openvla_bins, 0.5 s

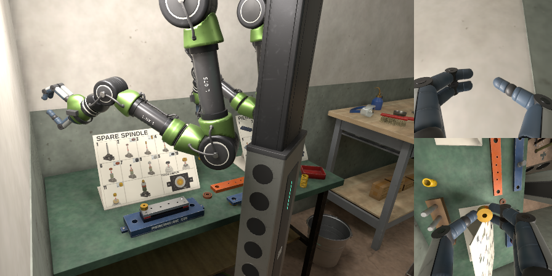R -15 -75 1365, 16 97 18, 46 9 -89, 19, tips 0 -17 145, 12 19 147, -12 18 147. L -492 -104 897, -97 -16 19, -8 92 37, 32, tips 0 25 129, 12 -24 131, -12 -24 131. Base. Camera 1489, 4 -93 -37

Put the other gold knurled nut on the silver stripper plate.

91 170 52 124 40 107 8 128 128 128 128 128 128 128 128 128 128 128 128 128 128 128 65 128 128 128 128 128 128 128 128 128 128 128 128
